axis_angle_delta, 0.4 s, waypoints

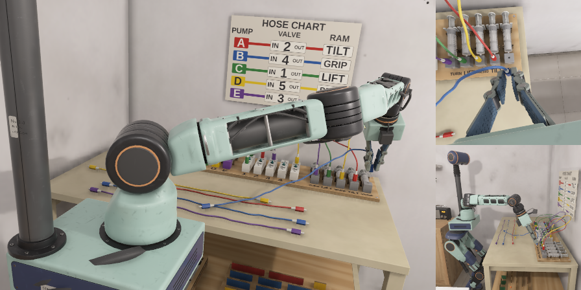R 629 -472 928, 45 -4 -89, 15 -98 12, 13. Camera -521 -281 1295, 92 24 -31, 28 -96 7

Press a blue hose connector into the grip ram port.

position: 3.7 -0.7 -2.1; rotation: 0.54 -0.62 -0.57 11.5; gripper: 0.0
